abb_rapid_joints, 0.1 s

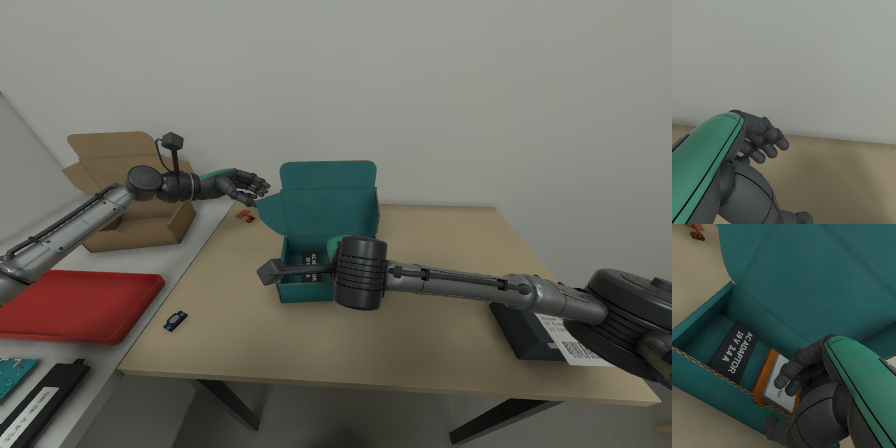R joints 75 31 -76 128 26 -98 80, 453 -5 86, 14 1 -99, 99 4 14, 27, tips 15 26 124, 21 68 125, 4 68 125, -13 69 121, -28 71 109. L joints 61 53 -44 84 102 -44 30, 650 187 155, 2 -85 -53, -100 -3 0, 67, tips 15 -6 124, 22 -87 125, 4 -87 125, -12 -88 121, -27 -88 110. Torso joints 196. Base. Head 0 29. Camera 172 0 453, 77 0 -63, 0 -100 0
T_ROB_R: MoveAbsJ [74.5,31.3,-75.9,127.6,26.4,-98.4,80.1], vmax, fine, tool0;
T_ROB_R: g_MoveTo 27.5;
T_ROB_R: Set_thumb [15.2,25.6,124.0];
T_ROB_R: Set_index [21.0,67.9,125.2];
T_ROB_R: Set_middle [4.2,68.2,125.4];
T_ROB_R: Set_ring [-12.8,68.7,121.3];
T_ROB_R: Set_little [-28.0,70.8,109.4];
T_ROB_L: MoveAbsJ [61.1,52.8,-43.5,84.2,101.9,-43.7,29.5], vmax, fine, tool0;
T_ROB_L: g_MoveTo 66.5;
T_ROB_L: Set_thumb [15.1,-5.9,124.3];
T_ROB_L: Set_index [21.5,-87.4,125.5];
T_ROB_L: Set_middle [3.6,-87.4,125.1];
T_ROB_L: Set_ring [-12.5,-87.7,121.5];
T_ROB_L: Set_little [-26.7,-87.9,109.6];
Set_torso [195.7];
Set_base [0.0,0.0,0.0];
Set_head [-0.1,28.7];

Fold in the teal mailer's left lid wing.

T_ROB_R: MoveAbsJ [72.3,32.4,-78.0,127.3,23.4,-95.5,80.2], vmax, fine, tool0;
T_ROB_R: g_MoveTo 28.0;
T_ROB_R: Set_thumb [15.3,25.4,124.0];
T_ROB_R: Set_index [20.9,68.7,125.6];
T_ROB_R: Set_middle [4.3,68.1,125.2];
T_ROB_R: Set_little [-27.9,70.7,109.4];
T_ROB_L: MoveAbsJ [59.6,52.5,-44.5,85.9,99.9,-41.0,31.3], vmax, fine, tool0;
T_ROB_L: g_MoveTo 66.3;
T_ROB_L: Set_thumb [15.2,-5.9,124.3];
T_ROB_L: Set_index [21.2,-87.2,125.4];
T_ROB_L: Set_little [-27.7,-89.5,109.5];
Set_base [0.0,0.1,0.0];
